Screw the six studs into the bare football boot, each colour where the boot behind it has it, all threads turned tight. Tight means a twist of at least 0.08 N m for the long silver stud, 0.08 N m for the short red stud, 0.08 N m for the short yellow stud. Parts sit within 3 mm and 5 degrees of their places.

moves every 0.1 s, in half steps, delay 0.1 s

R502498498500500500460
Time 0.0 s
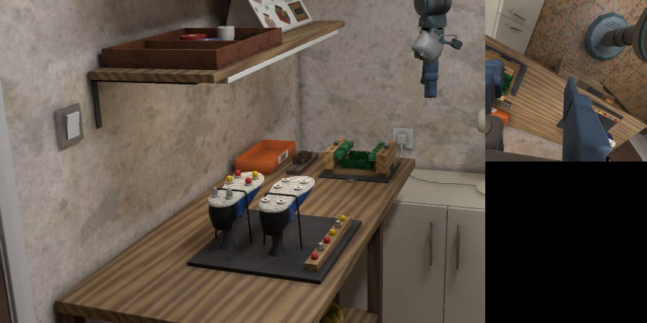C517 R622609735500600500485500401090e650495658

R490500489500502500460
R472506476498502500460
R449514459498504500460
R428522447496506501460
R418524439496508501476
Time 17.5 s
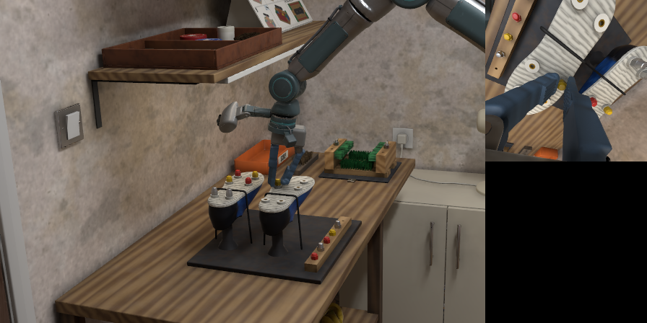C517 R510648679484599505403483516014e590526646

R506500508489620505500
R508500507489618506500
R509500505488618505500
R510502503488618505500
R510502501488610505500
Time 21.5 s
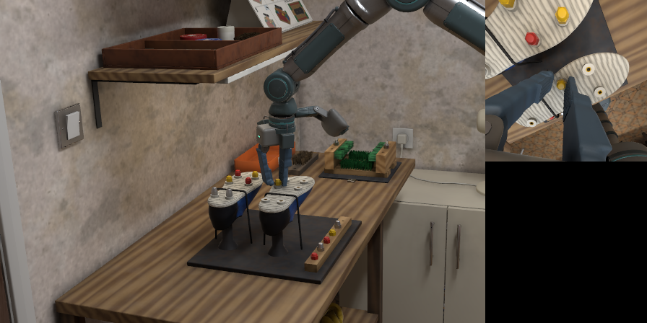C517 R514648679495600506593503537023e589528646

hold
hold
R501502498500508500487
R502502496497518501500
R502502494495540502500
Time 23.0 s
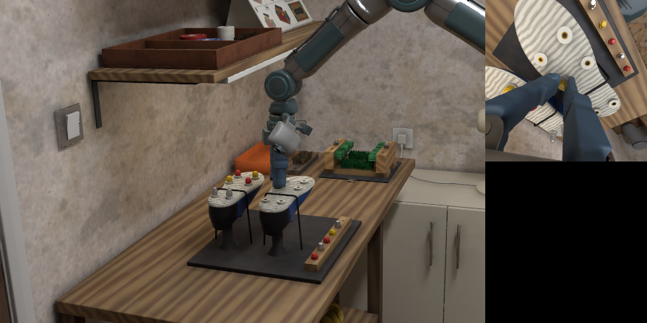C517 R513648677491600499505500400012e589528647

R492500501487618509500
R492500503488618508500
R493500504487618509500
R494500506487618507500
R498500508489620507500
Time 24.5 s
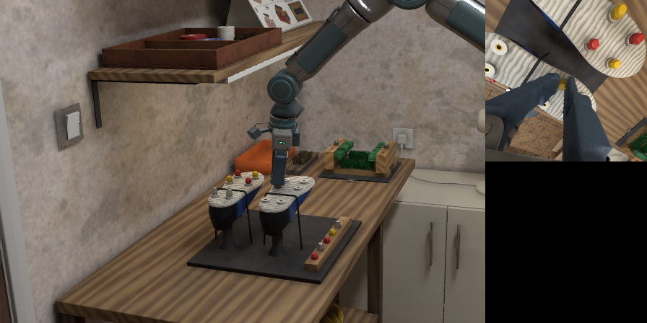C517 R512648680489599511509490599013e589526645

R504502499
hold
R504502499500502500510
R504500501
R502498502500498500500
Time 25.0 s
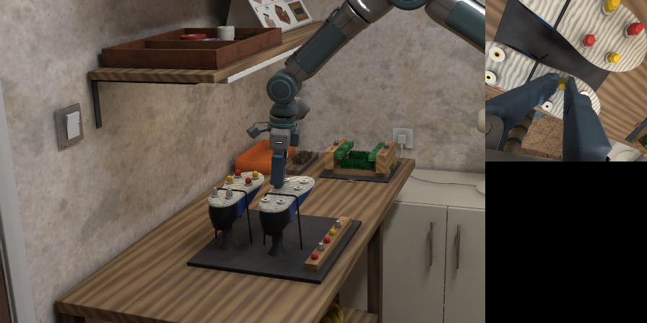C517 R513648681490599511514491599021e589527645

R500492502502484500500
R500488502504466499500
R496484501508432497500
R494482496510400497500
R490488493512384497500
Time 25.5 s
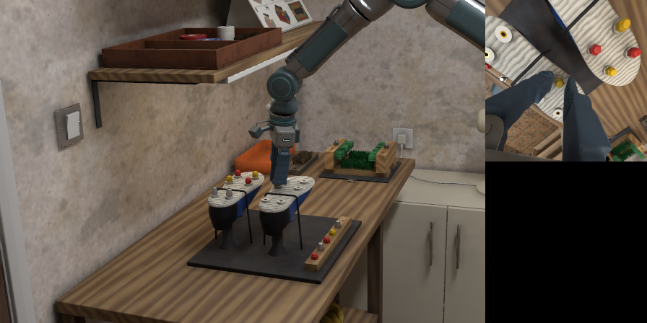C517 R512646681488599510475487596023e590526646

R494494492514382495500
R495498488512384495500
R496498489511384496500
R499498488512384496500
R502496486512384497500
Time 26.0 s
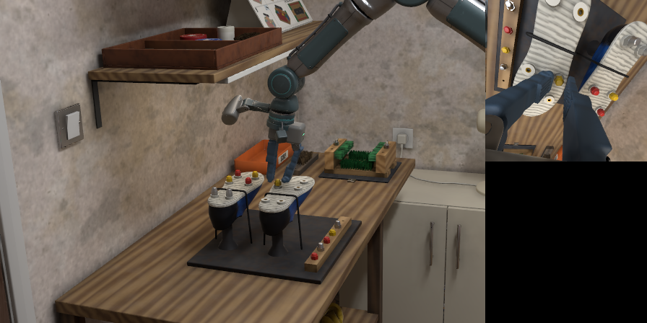C517 R510646679483598506403483518023e591525646

R505496485511382495500
R506498488512382494500
R509498490512384495500
R509498491510384494500
R514498494511384494500
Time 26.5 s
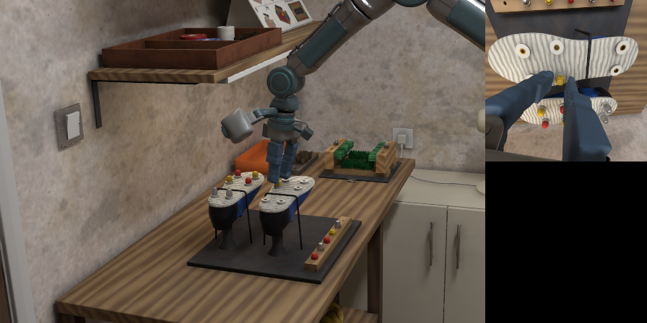C517 R511646676485599500441491420023e591525646

R514500495511384495500
R514498497511382496500
R512498501512382495500
R512498502513384494500
R511498505513384495500
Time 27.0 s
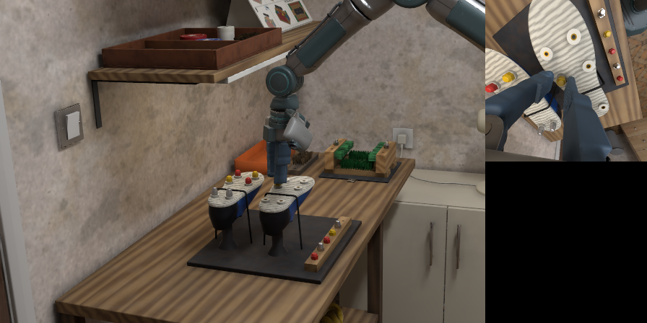C517 R514646676491600499546503411023e590526647

R508496506512384494500
R507496508513384494500
R505502509513384495500
R505508509513390494500
R500512506510414496500
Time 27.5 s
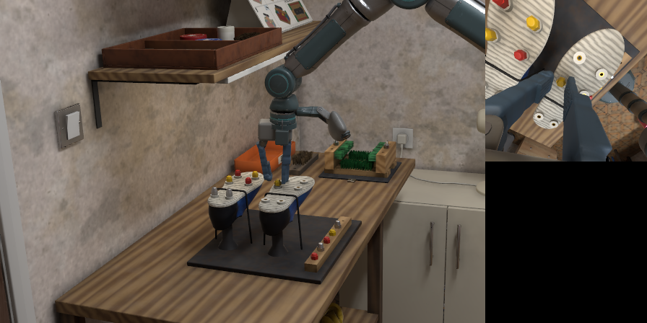C517 R515647679495600504600505502023e590526646

R496512501507444497500
R496506499504472499500
hold
hold
R501502498500508500487
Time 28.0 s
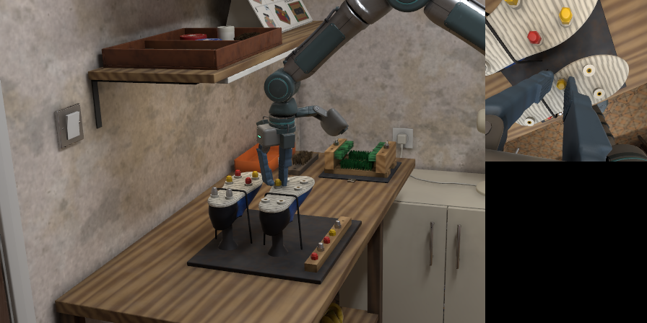C517 R514648679495600506592503538023e589528646

R502502496499518502500
R502502494497540503500
R503504493492566504500
R503504490491592504496
R501504490489610505500
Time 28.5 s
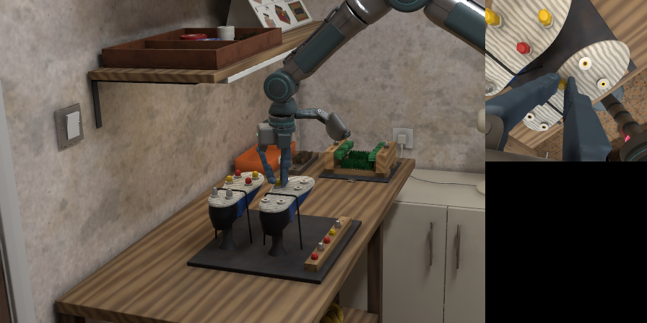C517 R515648679495600505600505502013e588528646

R498502490486618507500
R496502491486618508500
R494502492486618507500
R492502494488618507500
R491502496487620508500
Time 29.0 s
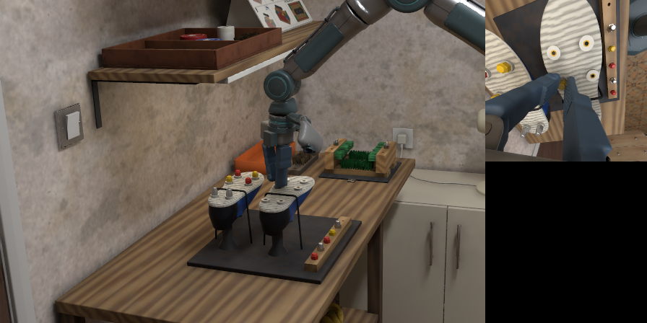C517 R514648677493600500548503412012e588528647

R491502496487620510500
R492502499486618508500
R492502501486618507500
R493502504487620506500
R494502506486620509500
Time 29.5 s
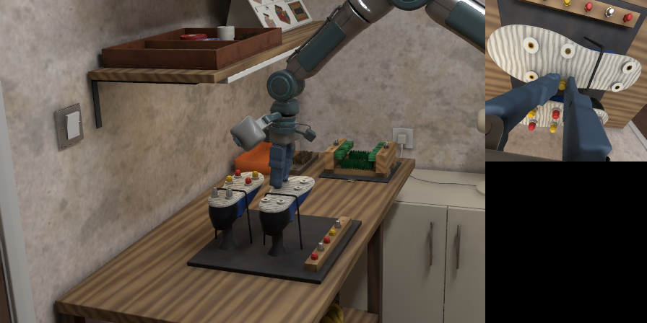C517 R512648677487599500443492418012e589527647

R496502507487618507500
R498502508489618508500
R500502508490620507500
R502502510488620507500
R504502509487620507500
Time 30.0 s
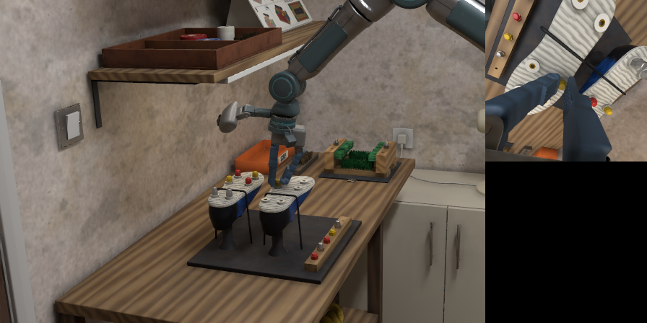C517 R511648679484599505403483516012e590526646

R506502508490618507500
R508502507489618506500
R509504505488620505500
R511504504488620505500
R512504502490612505500
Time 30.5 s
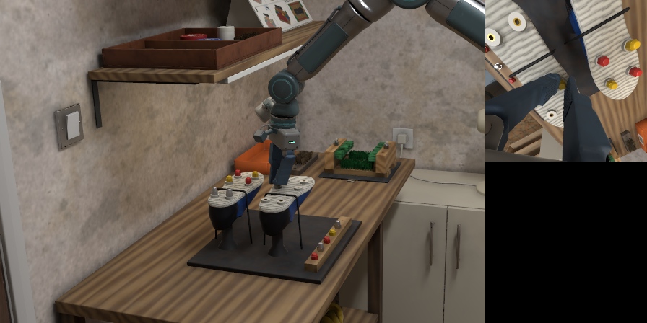C517 R512648680487599510473487595012e590526646

R508504501494570501500
hold
R504504499498506500500
hold
R504504499500502500500
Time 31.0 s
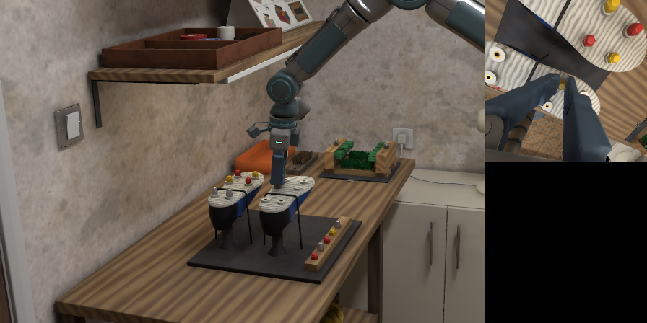C517 R512648680490599511514491599012e589527645

hold
hold
R504502501500502500511
R504498501500498500500
R503494504502484500500
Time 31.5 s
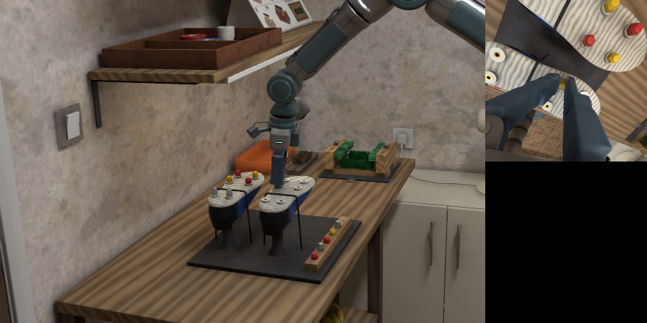C517 R512648680490599510514491599012e589527645

R501490506504466497500
R496486501508432497500
R494484496512400495500
R492488493512386495500
R492494492511382497500
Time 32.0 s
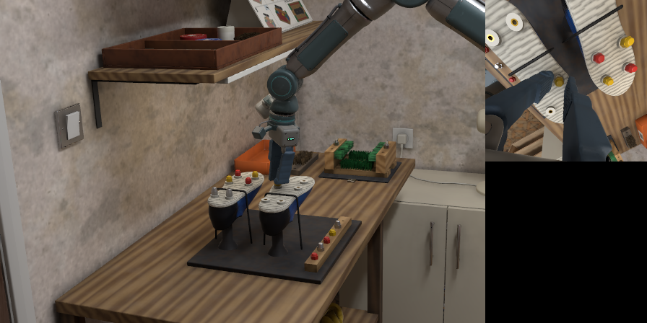C517 R511646681487599510454485588023e590525646

R494498490511382497500
R499496489512384495500
R500496487512384496500
R502498486512384497500
R503498487511384495500
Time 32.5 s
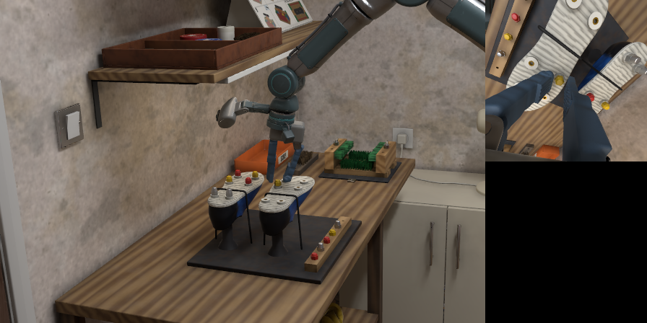C517 R510646679483599505401484496023e591525646

R506498488510382494500
R509498490512382495500
R512498490511384497500
R512498492510384495500
R513498494511384495500
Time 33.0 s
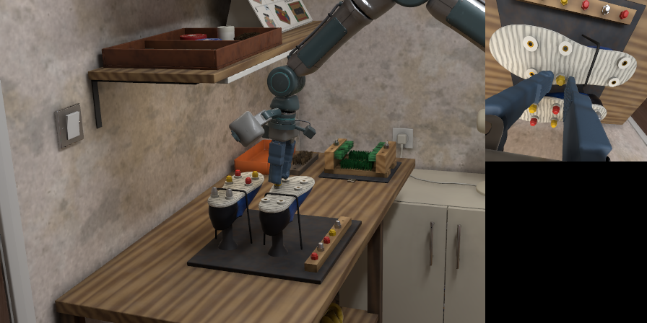C517 R512646676486599499460494409023e591525646

R512500498512384493500
R512498501514384495500
R512498502513384494500
R511496505511384494500
R510496507512384494500
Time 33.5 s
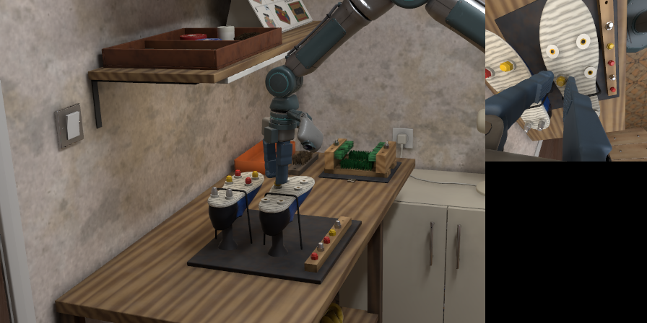C517 R514646676493600500564505423023e590526647

R508498509513384494500
R505502509513384495500
R502506508513388494500
R500512506510414496500
R496512501507444497500
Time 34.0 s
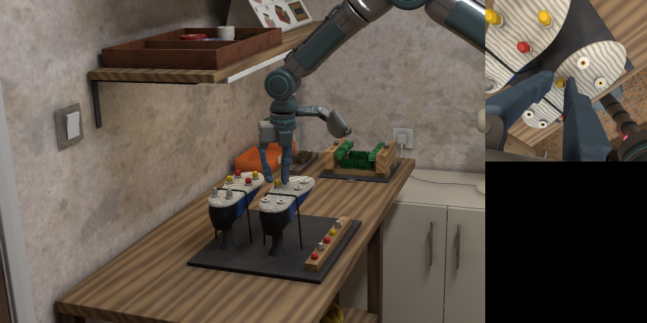C517 R515647679495600505598504520023e589527646

R498508499504472499500
hold
hold
R501504498500508500486
R502504496497518501500
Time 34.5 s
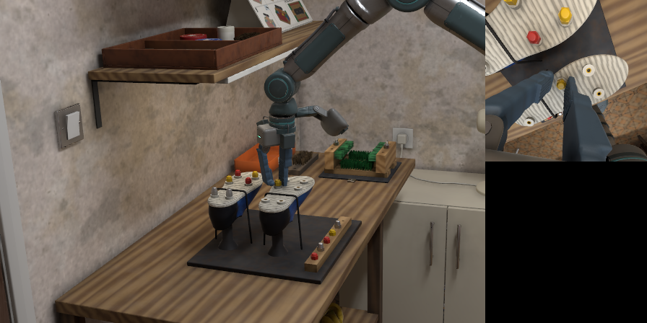C517 R515648680495600507593502538023e588528646

R502504494497540503500
R503504493494564504500
R503504490491590504500
R501504490487610504500
R498504490486618506497
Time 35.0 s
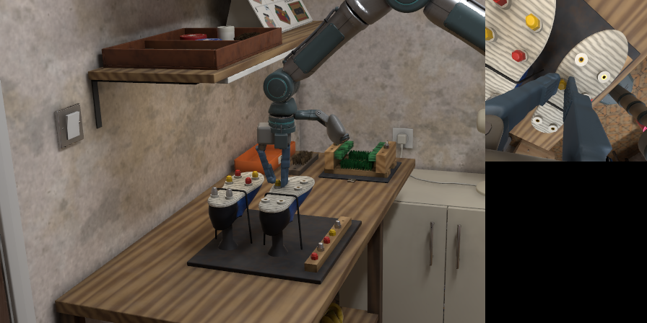C517 R515648678496600504598505482012e588528646

R496504491487620507497
R494504492488620506497
R492504494485620507505
R491504496486620509500
R490504498488620508500
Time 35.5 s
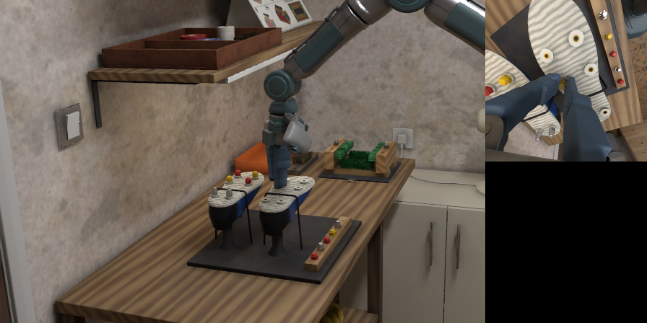C517 R513648677492600499527501404012e589528647

R492502501489618508500
R492502503487618507500
R493502504486620509500
R494502506488620508500
R496504507488618507500
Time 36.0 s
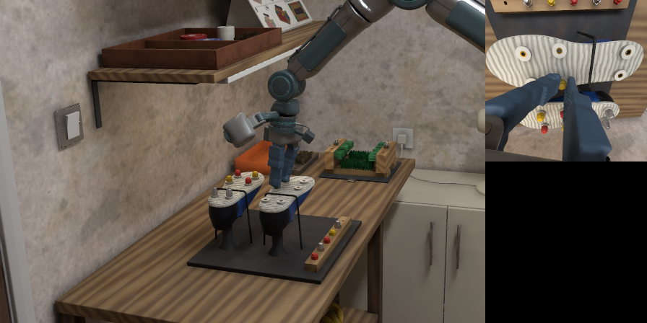C517 R511648677485599501426489434011e590527647

R497504510487618507500
R499504510488620507500
R502504510490620508500
R504504509489620506500
R507504510487618506500
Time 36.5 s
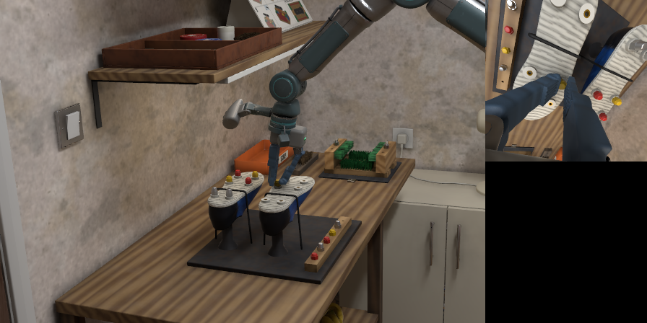C517 R511648679484598506405483527011e590526646

R509506508489618506500
R510506506489620504500
R511506504488620505500
R511506503488612505500
R510506501492570503500
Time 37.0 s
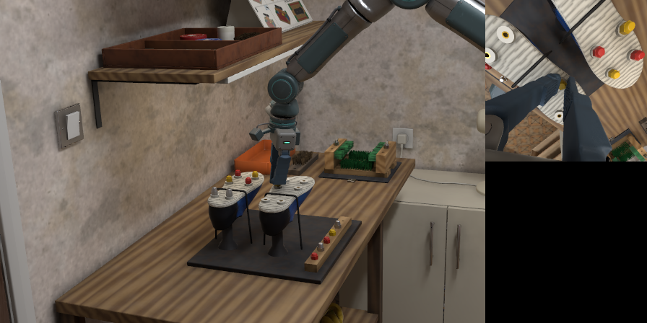C517 R512648680488599511494488599011e589526645

R506506499496526500500
hold
hold
R504502501500502500512
R505500503500498500500
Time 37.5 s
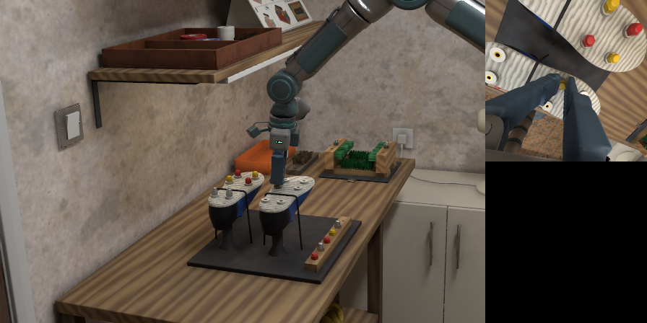C517 R512648680489599510514491599011e589527645

R503496505502484498500
R501492506504466497500
R496486501508432497500
R494482494512402497500
R493486491512388497500
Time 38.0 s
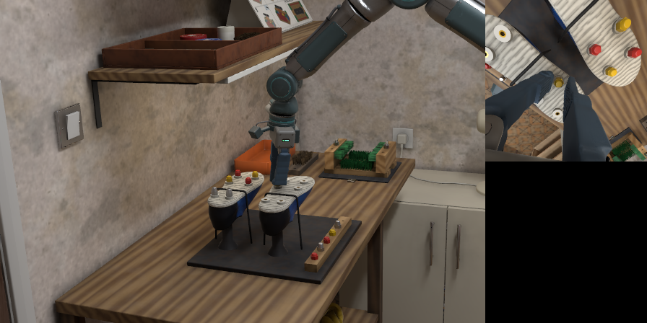C517 R512647682488599510475487596023e590526646

R494494492512384495500
R496498491512384495500
R496498489511384496500
R499502486510384497500
R503508488512388497500
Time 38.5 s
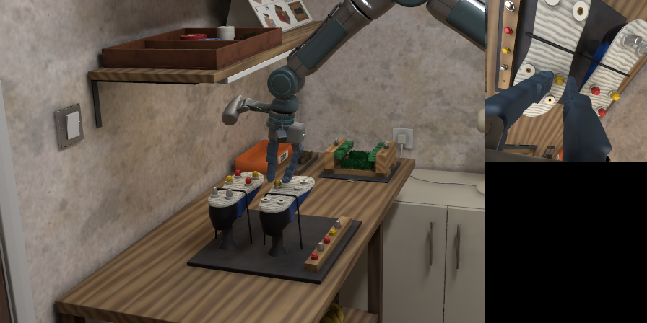C517 R510646679484598506403483520023e590525646

R506512490510414498500
R506512494504444498500
R506506497502472498500
R504502499500492500500
hold
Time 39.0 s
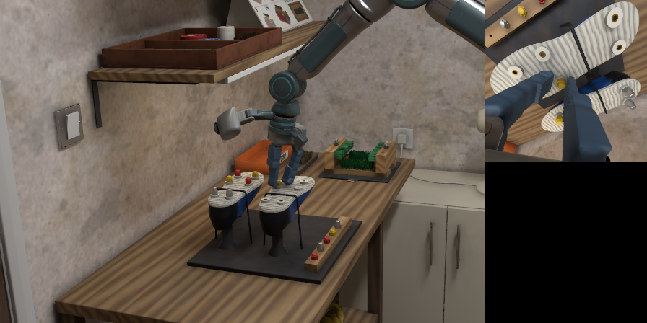C517 R510648678483599502409486462023e590526647

hold
R502502499500500500485
hold
hold
R502502499
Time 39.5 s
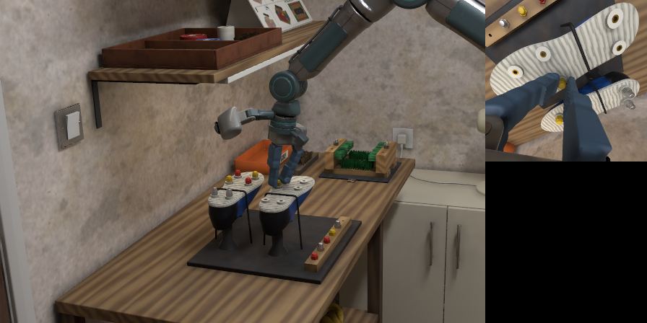C517 R511648678483599502409485461013e590526647

hold
R502504499500508500495
R502504499500518500500
R502506500498540501504
R502506502493562505500
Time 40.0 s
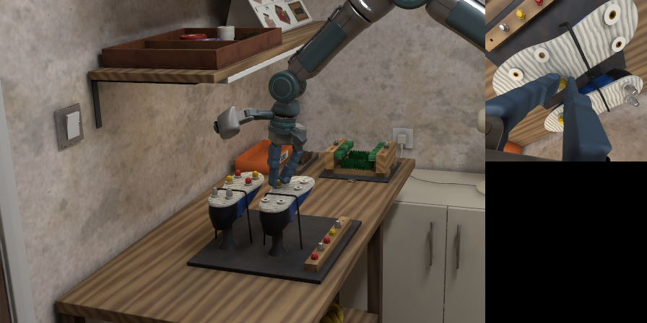C517 R511648678484599503406486470012e590526647

R502508502491576505500
R502508504492584504500
R503510504492586503500
R503510503491586505500
R505512504491586505500
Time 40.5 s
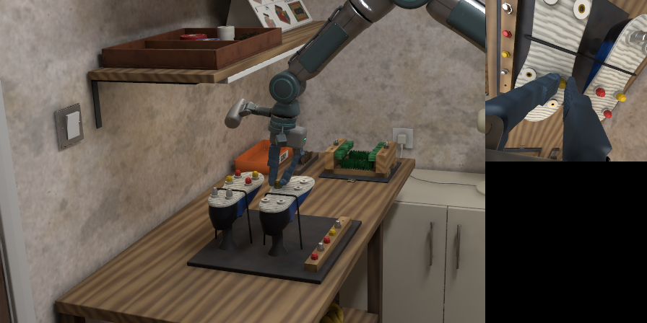C517 R511648679484598507408483535012e590526646

R505512504491584505500
R506512503492576503500
R506512502493568503500
R504512502495560502500
R504512500497552503500
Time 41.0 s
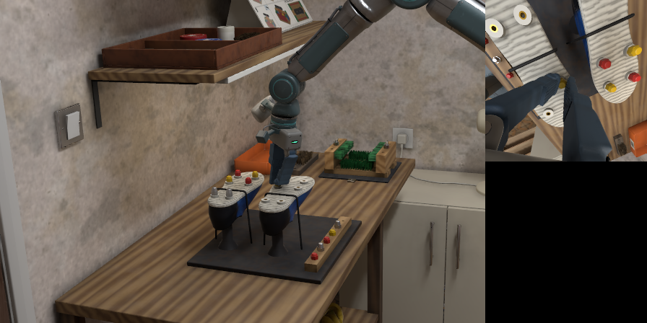C517 R512648680486599509454486588012e589526646

R502514499499532502500
R500514498
hold
hold
R498508500500504500511
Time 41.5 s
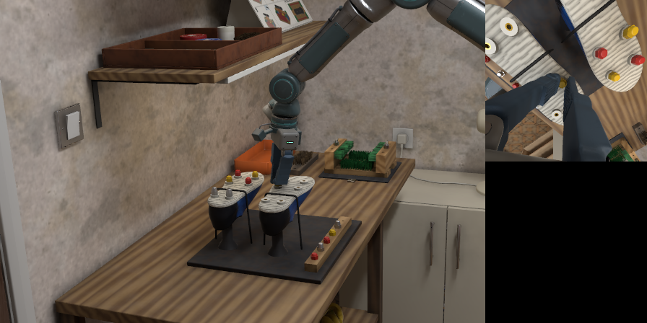C517 R512648681487599510475487596012e589526646

R498504502
R498504502502502500500
R498504502502502500500
hold
hold
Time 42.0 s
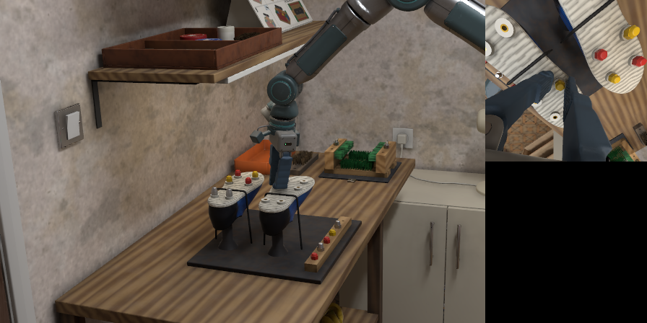C517 R511649681488599510476487596023e589527646

hold
hold
hold
R502482498500498500500
R505468497500488500500
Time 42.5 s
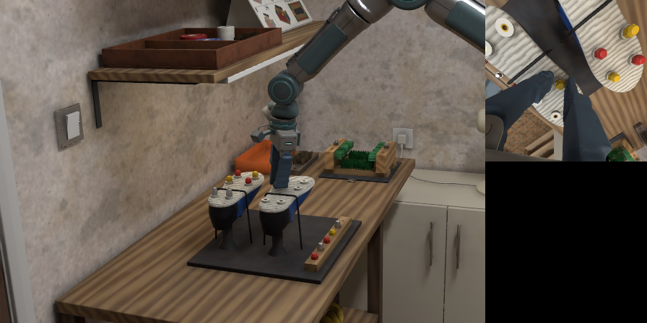C517 R512649681488599510476487596023e589527646

R519452483504450499500
R537448465509410496500
R553462446512392495500
R563484434512388495500
R568494432509388495500
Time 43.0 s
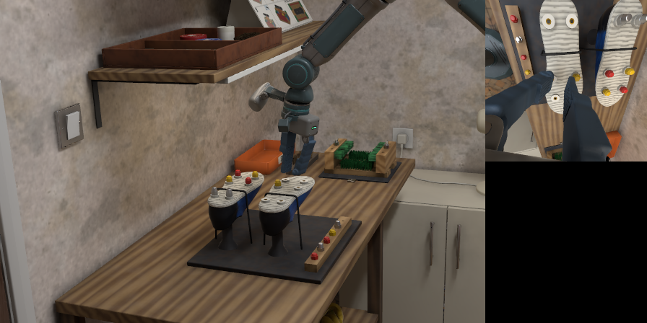C517 R521639673484598508421482559023e598515642

R569498433509390495500
R567516436511390495500
R560538444511390495500
R541564461510390494500
R522584480509390494500
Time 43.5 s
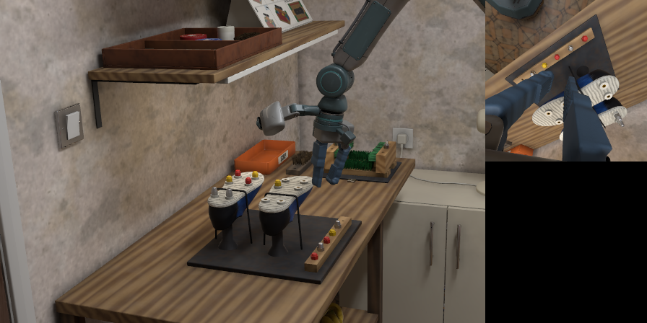C517 R538644656483599502410486458023e605507635

R511594490509396495500
R509590494508410496500
R507572496505448496500
R503552498502482499500
R502526499
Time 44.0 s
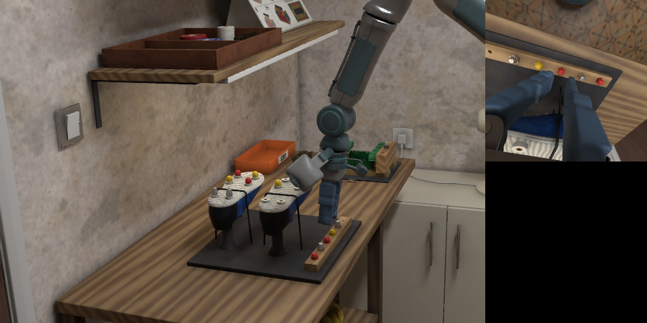C517 R540667654488599499462494408023e593520640

hold
hold
hold
hold
R494518501
